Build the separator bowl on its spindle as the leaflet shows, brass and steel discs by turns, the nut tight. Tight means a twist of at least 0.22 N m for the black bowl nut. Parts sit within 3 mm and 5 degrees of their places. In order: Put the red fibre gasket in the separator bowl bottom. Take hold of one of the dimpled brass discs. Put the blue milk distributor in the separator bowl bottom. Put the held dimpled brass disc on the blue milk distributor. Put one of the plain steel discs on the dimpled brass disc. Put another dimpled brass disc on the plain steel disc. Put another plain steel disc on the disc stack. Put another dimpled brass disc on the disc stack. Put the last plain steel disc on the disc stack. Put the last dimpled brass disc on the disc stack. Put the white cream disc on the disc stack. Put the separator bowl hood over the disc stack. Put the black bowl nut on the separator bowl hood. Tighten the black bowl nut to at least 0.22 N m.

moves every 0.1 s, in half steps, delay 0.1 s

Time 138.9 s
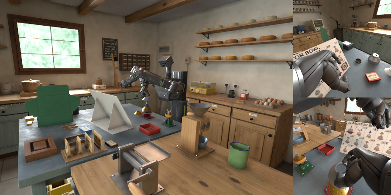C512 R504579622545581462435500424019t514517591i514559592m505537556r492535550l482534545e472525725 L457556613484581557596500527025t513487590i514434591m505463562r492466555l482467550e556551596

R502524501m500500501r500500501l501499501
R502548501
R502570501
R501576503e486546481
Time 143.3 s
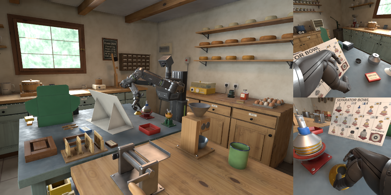C512 R483618647545581462435500424026t514513591i513566591m505537562r492534555l483532550e455554747 L457556613484581557596500527025t513487590i514434591m505463562r492466555l482467550e556551596

hold
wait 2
Rt500502500i500497500
Rt500504500i500495500
Rt500504500
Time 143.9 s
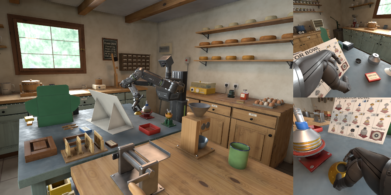C512 R483621647545581462435500424025t514513591i513566591m505537562r492534555l483532550e455557747 L457556613484581557596500527025t513487590i514434591m505463562r492466555l482467550e556551596

Ri500495500
Rt500501500i500501500
Rt500500499i501498499
Rt500502499i501496499m500500497r500500497l500500498
hold
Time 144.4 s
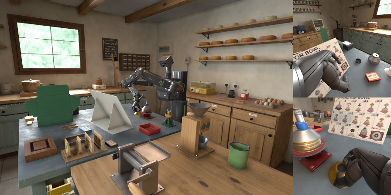C512 R483621647545581462435500424020t514517591i514561591m505537562r492534555l483532550e455557747 L457556613484581557596500527025t513487590i514434591m505463562r492466555l482467550e556551596

Rt500504499i500495499
Rm500500497r500500498l501500498
Rr500500498
Ri501494499m500500497r500500498l500501498
Rt500505499m500500497r500500498
